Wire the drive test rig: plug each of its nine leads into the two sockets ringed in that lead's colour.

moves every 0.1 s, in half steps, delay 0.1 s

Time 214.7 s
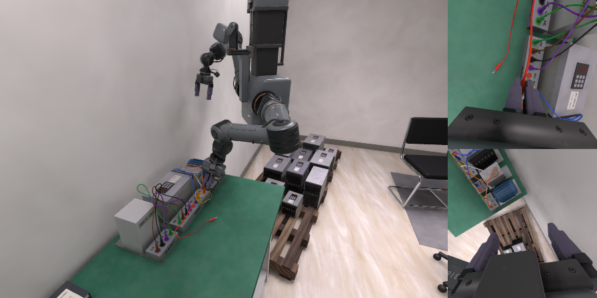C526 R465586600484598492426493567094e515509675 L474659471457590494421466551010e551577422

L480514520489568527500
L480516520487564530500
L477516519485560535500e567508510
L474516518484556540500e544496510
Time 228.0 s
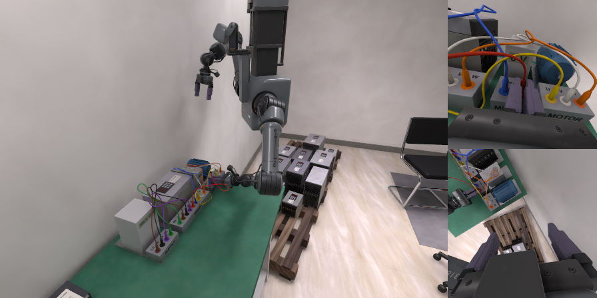C526 R465587600484598492426493567094e515509675 L477689532409520537538499593010e542635444

L502506499499500498500
L500502500500500500510
L500500500500500500509
hold
hold
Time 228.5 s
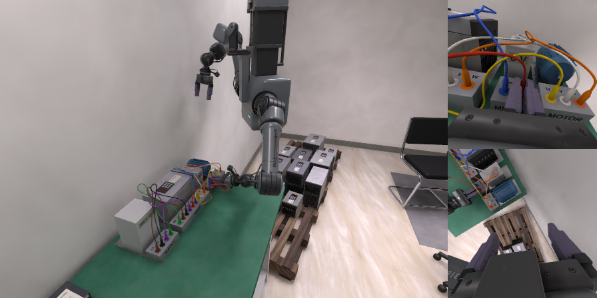C526 R465586600484598492426493567094e515509675 L477689532409520537538499593019e542635444

L502496499
L513478495e500486489
L528456488501500497500
L540432481503500497500
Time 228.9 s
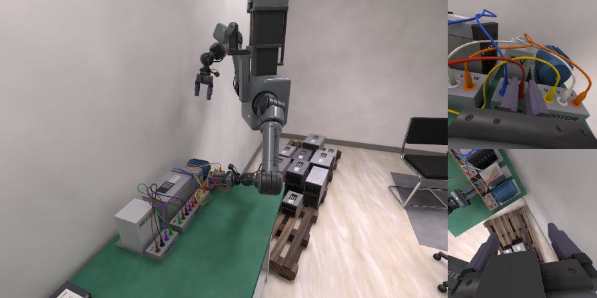C526 R465586601484598492426493567094e515509675 L479685531410521537538499593019e542634443

L551416475505500496531
L557416458504498494500
L561428438504498492500
L561456415499498492500
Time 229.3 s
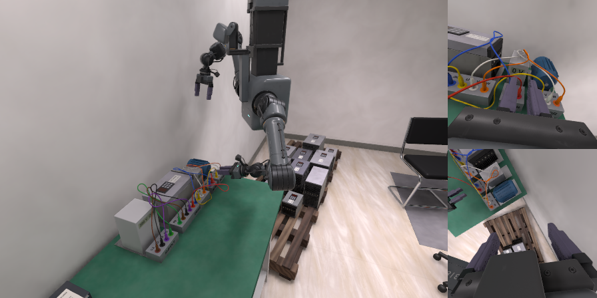C526 R465586601484598492426493567094e515509675 L490668524410524537537495593029e550622434

L560484402493500492500
L554504406488502490500
L544516421486502486500
L528526448487502481500
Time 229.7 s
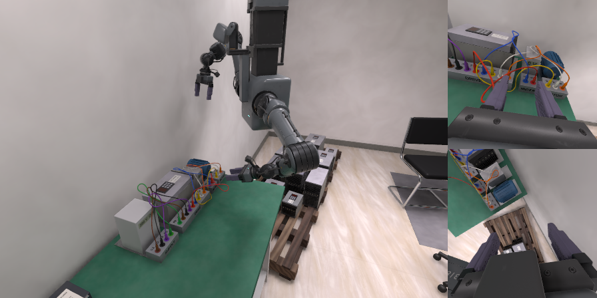C526 R465586600484598492426493567094e515509675 L504666502413535535537498593050e566591424

L513530472488504479500
L505520490493502486500
hold
hold
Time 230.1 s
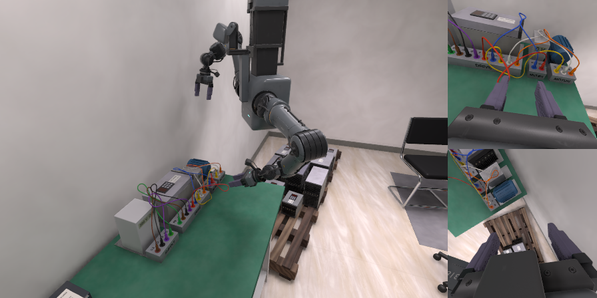C526 R465586600484598492426493567094e515508675 L506670498418546534538500592050e568584423

hold
hold
R500492500e498492501 L500492500e500492500
R500476500e498478501 L500476500e500476500
R500460500e500464500 L498460501e500460500
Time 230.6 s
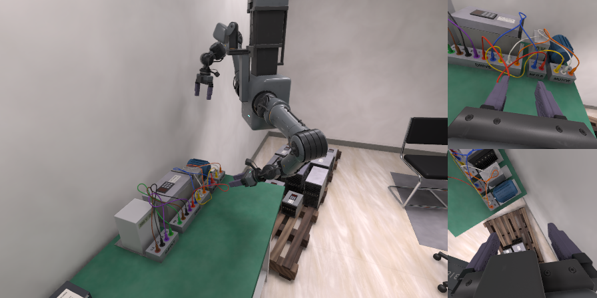C526 R465585600484598492426493567094e515506675 L506668498418546534538500593050e568582423

R500452500e504458499 L500452500e502450499
R500450500e504458499 L500450500e504448501
R500458500e500460500 L500458500e502456499
R500462500e500460500 L498460501e498462501
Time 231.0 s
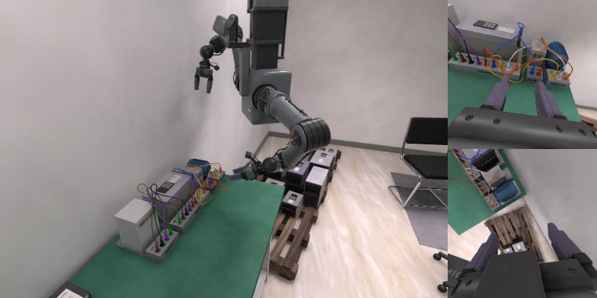C526 R465574600484598492426493567094e516497675 L506658498418546534538500593050e568571423

R500460500e500460500 L500460500e500460500
R500460500e500460500 L500460500e500460500
R500466500e496460501 L500466500e497466499
R498478501e492464501 L500478500e494478500
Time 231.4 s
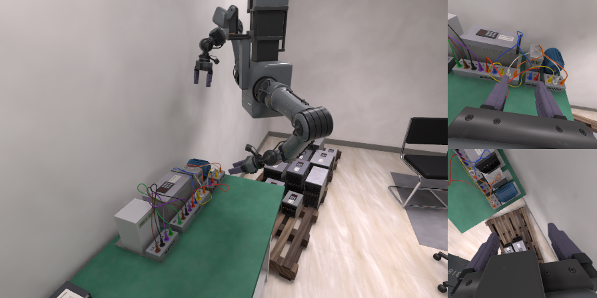C526 R465566600484598492426493567094e515488675 L505649498418546534538500593050e568563423

hold
hold
hold
L500498500
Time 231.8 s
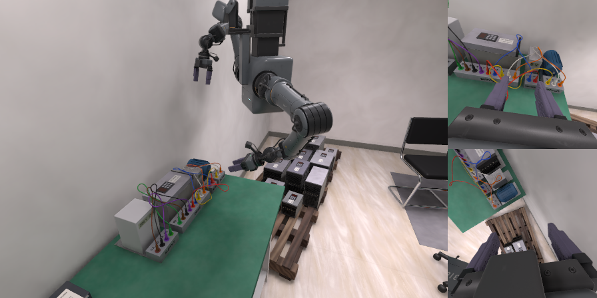C526 R465564601484598492426493567094e515486675 L505648498418546534538500592050e568562423

hold
hold
hold
hold
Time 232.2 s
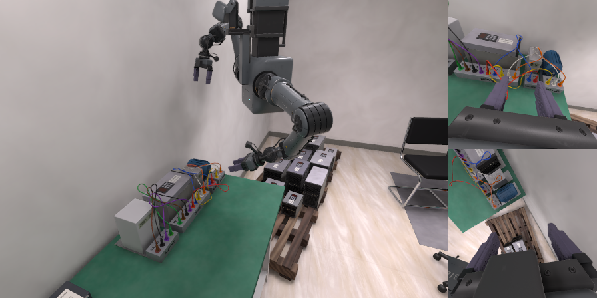C526 R464564600484598492426493567094e515486675 L505647498418546534538500593050e568562423

hold
hold
hold
hold
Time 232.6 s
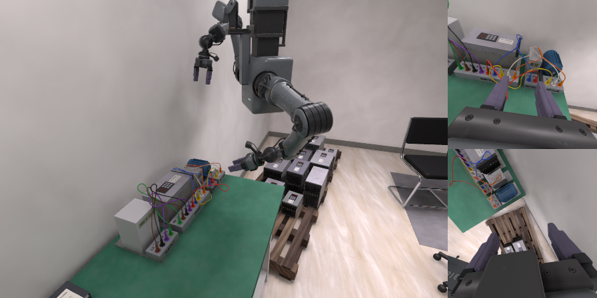C526 R464564600484598492426493567094e515486675 L505647498418546534538500593050e568562423

done
